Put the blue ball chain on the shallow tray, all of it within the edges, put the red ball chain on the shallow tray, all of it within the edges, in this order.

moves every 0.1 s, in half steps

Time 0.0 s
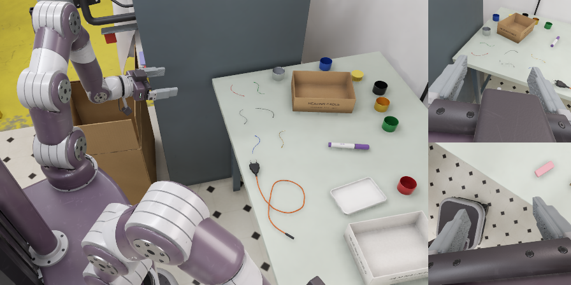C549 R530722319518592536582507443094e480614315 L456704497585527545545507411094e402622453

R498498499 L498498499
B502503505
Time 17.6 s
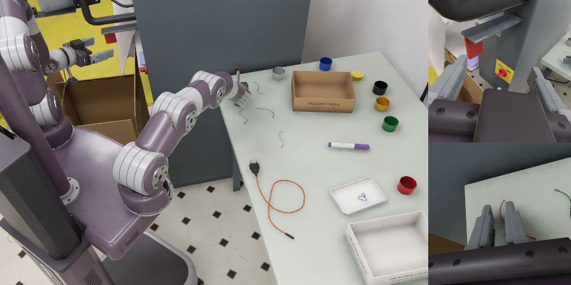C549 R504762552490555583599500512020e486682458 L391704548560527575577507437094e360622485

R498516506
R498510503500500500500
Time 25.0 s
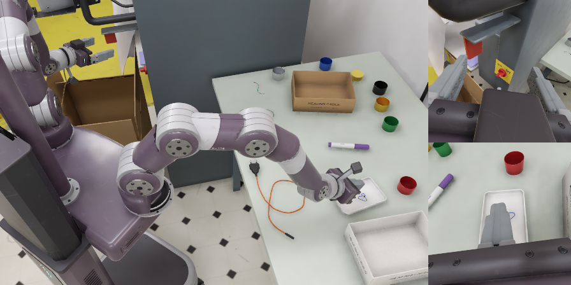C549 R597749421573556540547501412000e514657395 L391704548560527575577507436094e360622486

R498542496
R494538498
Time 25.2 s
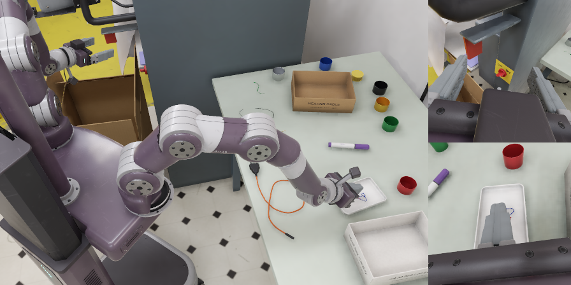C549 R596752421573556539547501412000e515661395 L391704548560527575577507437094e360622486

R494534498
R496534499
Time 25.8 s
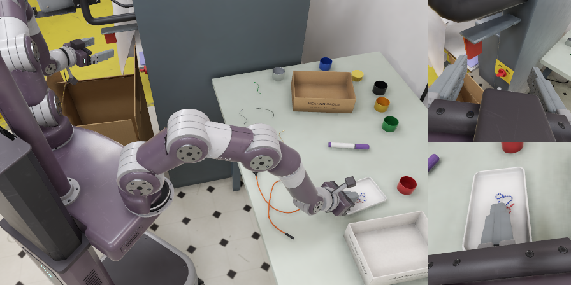C549 R596762420573556539547501412000e517670395 L391704548560527575577507437094e360622486

hold
R498498499
hold
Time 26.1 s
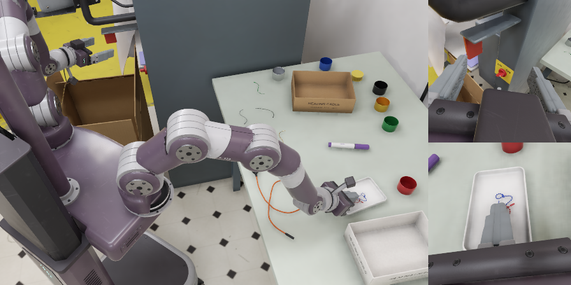C549 R595762420573556539547501412000e517670395 L391704548560527575577507437094e360622486

hold
hold
R498498499498502499520
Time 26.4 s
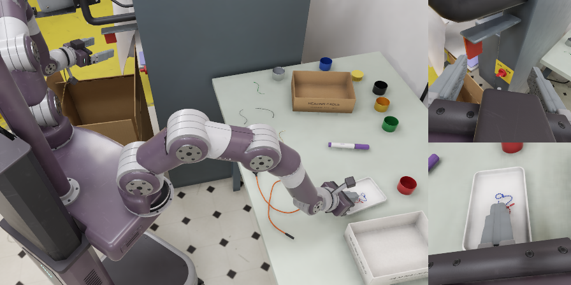C549 R596762420573556539547501412000e517670395 L391704548560527575577507437094e360622486

hold
R497498501500500500500
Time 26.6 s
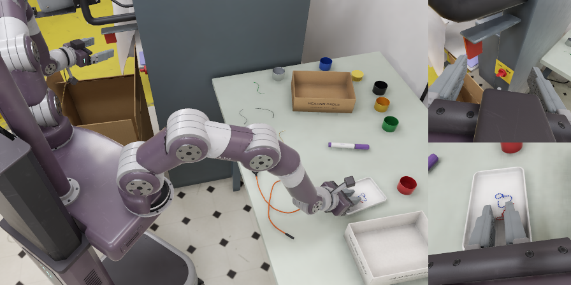C549 R595762420573556538546500411020e517670395 L391704548560527575577507437094e360622486

hold
R498494499500500500503
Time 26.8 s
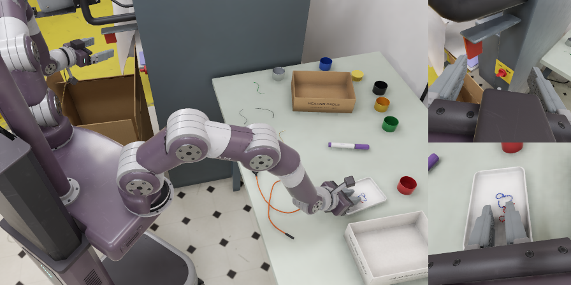C549 R595762420573556539547500412020e517670395 L391704548560527575577507437094e360622486

R495478497e501478498 Le501500498
R487458494501500498510
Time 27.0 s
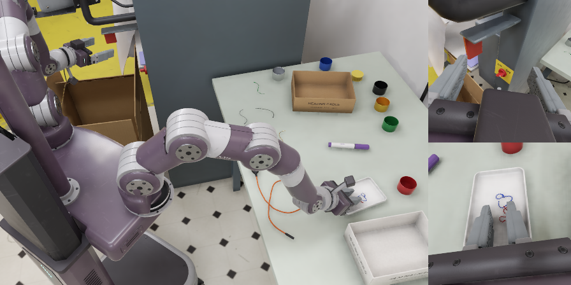C549 R595762420573556539547500411023e517668395 L391704548560527575577507437094e360622485

R477434487
R461422479500500500516
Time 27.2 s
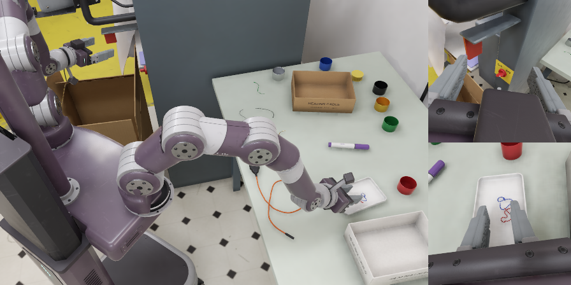C549 R593755419574556539546500411033e515662394 L391704548560527576577507437094e360622485

R443418470
R433424463500500500515
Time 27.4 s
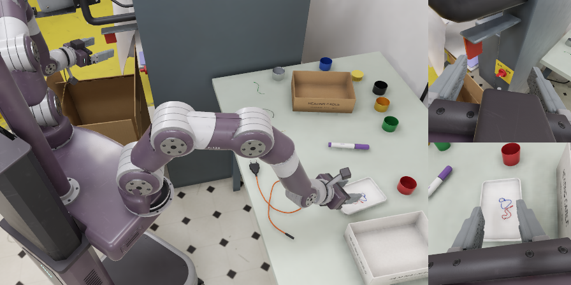C549 R588746416574556538546500411049e511653392 L391704548560527576577507437094e360622485

R430432464
R435440467502498501506
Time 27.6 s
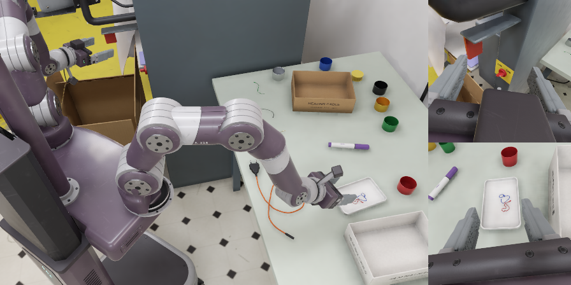C549 R581739412574555538546500411064e505645390 L391704548560527576577507437094e360622485

R452454476
R469470482
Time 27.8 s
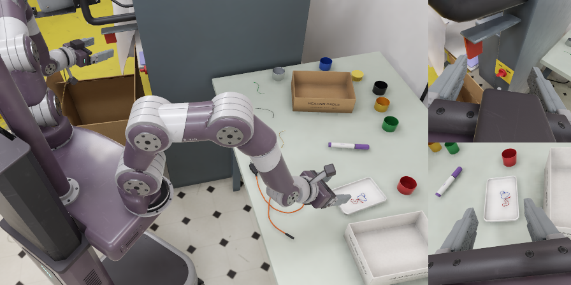C549 R575734410574555539546501411070e501640388 L391704548560527576577507437094e360622485

R485486490499500502500
hold
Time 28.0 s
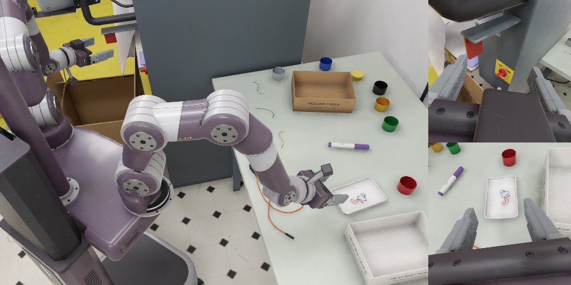C549 R573732408573556539546501411070e499638387 L391704548560527576577507437094e360622485

hold
hold
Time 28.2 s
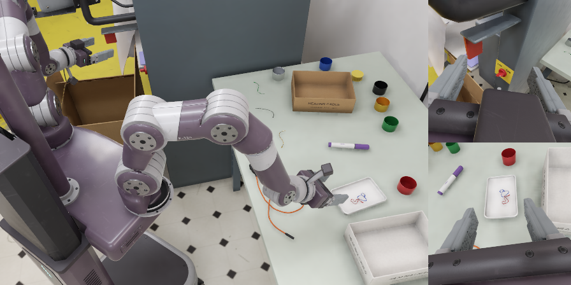C549 R573732408573556539546500411070e499638387 L391704548560527575577507437094e360622485

hold
hold
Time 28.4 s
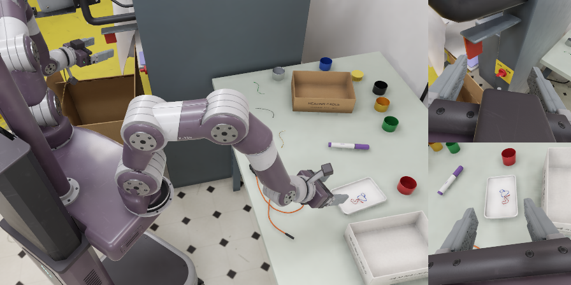C549 R573732408573556539546500411070e499638387 L391704548560527575577507437094e360622485

hold
hold
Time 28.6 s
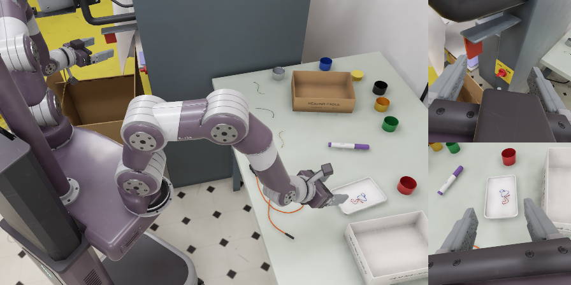C549 R573732408573556539546500411070e499638387 L391704548560527575577507437094e360622485

hold
hold
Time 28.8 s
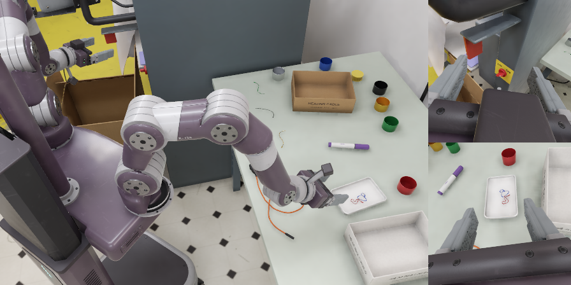C549 R573732408573556539546500411070e499638387 L391704548560527575577507437094e360622485

done
